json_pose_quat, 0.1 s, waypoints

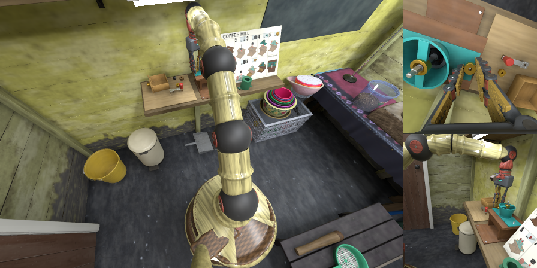R 752 -298 922, 0 0 -100, -5 100 0, 24. Base. Camera 36 149 1484, 44 -30 -84, -56 -83 0
{"arm": {"position": [0.752, -0.298, 0.922], "rotation": [0.002, -0.024, 1.000, -0.001], "gripper": 0.024}, "base": [0.000, 0.000, 0.000]}

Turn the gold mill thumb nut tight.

{"arm": {"position": [0.753, -0.298, 0.922], "rotation": [0.001, 0.415, 0.910, 0.000], "gripper": 0.016}, "base": [-0.001, 0.000, 0.000]}
